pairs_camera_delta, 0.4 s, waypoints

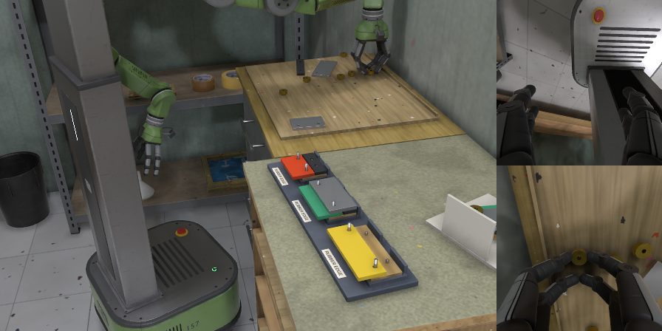R 364 -294 1604, 5 86 50, -99 11 -10, 18, tips 18 -17 146, 18 17 146, -18 7 142, -18 -7 142. L -370 -6 1862, -31 91 27, 53 40 -74, 126, tips 18 74 147, 18 -74 147, -18 -74 147, -18 74 147. Base. Camera 1465, -5 -86 -50

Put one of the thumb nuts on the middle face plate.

R: position x=-2 y=-37 z=-21 rotation rx=+0.1 ry=+0.0 rz=-0.1 grip=-15 thumb thumb_x=+0 thumb_y=+9 thumb_z=-3 index index_x=+0 index_y=-12 index_z=-4 middle middle_x=+0 middle_y=-2 middle_z=-1 ring ring_x=+0 ring_y=+2 ring_z=-1 | L: position x=+0 y=+0 z=+0 | base forward=+0 left=+0 turn_left=+0.0
